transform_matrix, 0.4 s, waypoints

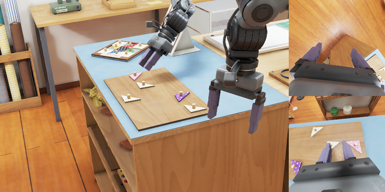R 381 -221 81, 72 11 -69, 15 -99 0, 36. L 388 455 180, 13 -2 -99, 55 -83 9, 94. Base. Camera 815 1188 653, -26 -86 -43, -95 32 -7
right matrix: 0.678 0.152 0.719 0.381 0.101 -0.988 0.113 -0.221 0.728 -0.004 -0.685 0.081; gripper: 0.036
left matrix: 0.823 0.554 0.126 0.388 0.561 -0.827 -0.022 0.455 0.092 0.089 -0.992 0.180; gripper: 0.094
base: 0.000 0.000 0.000

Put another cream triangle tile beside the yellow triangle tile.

right matrix: 0.677 0.152 0.720 0.379 0.101 -0.988 0.114 -0.189 0.729 -0.004 -0.685 0.080
left matrix: 0.823 0.554 0.126 0.387 0.561 -0.827 -0.023 0.455 0.092 0.090 -0.992 0.179
base: 0.000 0.000 0.001
